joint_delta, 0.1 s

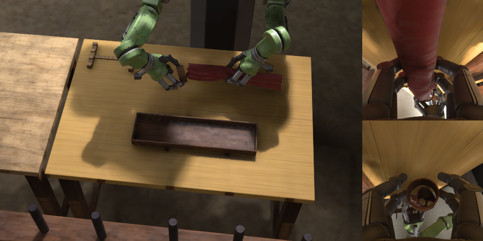R joints 10 -7 58 43 145 159 -88, 444 -130 80, -30 58 -76, -93 -34 10, 53, tips 18 -34 147, 18 35 146, -18 36 147, -18 -36 147. L joints 1 -15 27 98 165 133 -38, 413 66 64, 2 -54 -84, 100 3 1, 3, tips 18 9 142, 18 -10 143, -18 -18 145, -18 14 144. Torso joints 681. Base. Camera 1654 54 1589, -56 -8 -83, -13 99 -1

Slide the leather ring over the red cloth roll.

R489498489517511493519501t500500500i500500500m500461487r500539487 L500500500500500501499497t500481490i500530482m500537479r500465480
